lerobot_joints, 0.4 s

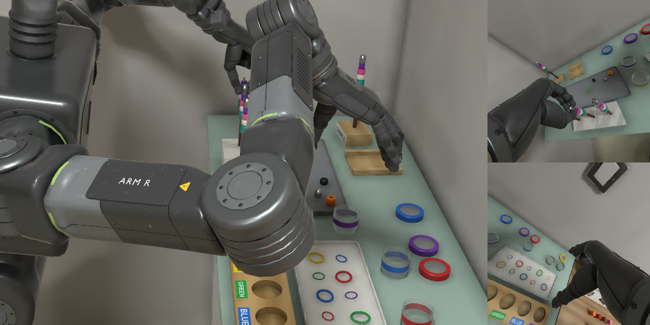R joints 110 35 -72 114 -107 101 -106, 471 -98 1055, 0 0 -100, 100 0 0, 96, tips 15 -12 123, 21 106 124, 4 106 125, -13 107 122, -28 104 102. L joints 143 91 -116 140 71 -87 64, 365 348 960, -1 0 -100, -96 -27 1, 4, tips 17 -36 124, 23 -57 126, 6 -55 125, -10 -41 57, -21 -41 51. Torso joints 208. Base. Camera 235 -1071 1584, 8 87 -48, 100 -7 4
{"right_j1.pos": 110.0, "right_j2.pos": 35.1, "right_j3.pos": -71.9, "right_j4.pos": 114.1, "right_j5.pos": -106.8, "right_j6.pos": 101.0, "right_j7.pos": -105.7, "right_grip.pos": 100, "right_thumb_x.pos": 14.9, "right_thumb_y.pos": -12.0, "right_thumb_z.pos": 123.1, "right_index_x.pos": 21.1, "right_index_y.pos": 105.6, "right_index_z.pos": 124.2, "right_middle_x.pos": 3.9, "right_middle_y.pos": 106.3, "right_middle_z.pos": 125.3, "right_ring_x.pos": -12.6, "right_ring_y.pos": 106.7, "right_ring_z.pos": 121.6, "right_little_x.pos": -28.2, "right_little_y.pos": 104.4, "right_little_z.pos": 102.2, "left_j1.pos": 142.9, "left_j2.pos": 90.7, "left_j3.pos": -116.2, "left_j4.pos": 140.3, "left_j5.pos": 71.4, "left_j6.pos": -87.0, "left_j7.pos": 63.9, "left_grip.pos": 5, "left_thumb_x.pos": 16.9, "left_thumb_y.pos": -36.4, "left_thumb_z.pos": 123.9, "left_index_x.pos": 23.5, "left_index_y.pos": -57.0, "left_index_z.pos": 125.5, "left_middle_x.pos": 5.9, "left_middle_y.pos": -54.7, "left_middle_z.pos": 124.9, "left_ring_x.pos": -10.1, "left_ring_y.pos": -41.0, "left_ring_z.pos": 56.8, "left_little_x.pos": -21.5, "left_little_y.pos": -40.7, "left_little_z.pos": 51.3, "t1.pos": 207.9, "forward.pos": 0.0, "left.pos": 0.0, "turn_left.pos": 0.0}

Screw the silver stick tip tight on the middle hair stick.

{"right_j1.pos": 110.2, "right_j2.pos": 35.1, "right_j3.pos": -71.8, "right_j4.pos": 114.0, "right_j5.pos": -106.6, "right_j6.pos": 101.2, "right_j7.pos": -105.8, "right_grip.pos": 100, "right_thumb_x.pos": 14.9, "right_thumb_y.pos": -12.0, "right_thumb_z.pos": 123.1, "right_index_x.pos": 21.1, "right_index_y.pos": 105.6, "right_index_z.pos": 124.3, "right_middle_x.pos": 3.9, "right_middle_y.pos": 106.3, "right_middle_z.pos": 125.3, "right_ring_x.pos": -12.6, "right_ring_y.pos": 106.7, "right_ring_z.pos": 121.6, "right_little_x.pos": -28.2, "right_little_y.pos": 104.3, "right_little_z.pos": 102.2, "left_j1.pos": 143.2, "left_j2.pos": 97.8, "left_j3.pos": -115.9, "left_j4.pos": 126.4, "left_j5.pos": 99.4, "left_j6.pos": -72.3, "left_j7.pos": -3.2, "left_grip.pos": 0, "left_thumb_x.pos": 16.5, "left_thumb_y.pos": -48.7, "left_thumb_z.pos": 119.8, "left_index_x.pos": 22.1, "left_index_y.pos": -50.1, "left_index_z.pos": 123.2, "left_middle_x.pos": 5.7, "left_middle_y.pos": -49.4, "left_middle_z.pos": 122.3, "left_ring_x.pos": -10.0, "left_ring_y.pos": -42.4, "left_ring_z.pos": 56.2, "left_little_x.pos": -20.9, "left_little_y.pos": -40.4, "left_little_z.pos": 51.3, "t1.pos": 206.5, "forward.pos": -0.1, "left.pos": -0.1, "turn_left.pos": 0.0}
